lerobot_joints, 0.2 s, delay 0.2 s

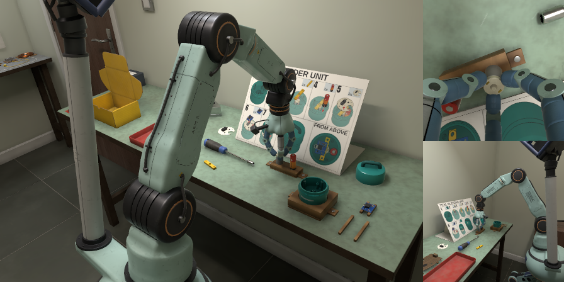R joints -3 17 102 -1 50 -34, 462 29 56, 0 0 -100, 78 62 0, 19, tips 0 -17 146, 16 9 146, -15 9 146. Torso joints 146. Base. Camera -364 -526 687, 60 63 -50, 68 -73 -10
{"j1.pos": -3.5, "j2.pos": 17.2, "j3.pos": 101.7, "j4.pos": -0.8, "j5.pos": 49.8, "j6.pos": -34.4, "grip.pos": 14, "thumb_x.pos": 0.0, "thumb_y.pos": -17.2, "thumb_z.pos": 146.1, "index_x.pos": 15.6, "index_y.pos": 9.0, "index_z.pos": 146.4, "middle_x.pos": -15.5, "middle_y.pos": 8.7, "middle_z.pos": 146.4, "t1.pos": 145.7, "forward.pos": 0.0, "left.pos": 0.0, "turn_left.pos": 0.0}

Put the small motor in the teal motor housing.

{"j1.pos": -3.5, "j2.pos": 16.8, "j3.pos": 101.5, "j4.pos": -0.8, "j5.pos": 50.4, "j6.pos": -34.4, "grip.pos": 3, "thumb_x.pos": 0.0, "thumb_y.pos": -11.2, "thumb_z.pos": 143.3, "index_x.pos": 7.4, "index_y.pos": 4.4, "index_z.pos": 142.4, "middle_x.pos": -8.1, "middle_y.pos": 4.2, "middle_z.pos": 142.5, "t1.pos": 145.7, "forward.pos": -0.1, "left.pos": 0.0, "turn_left.pos": 0.0}
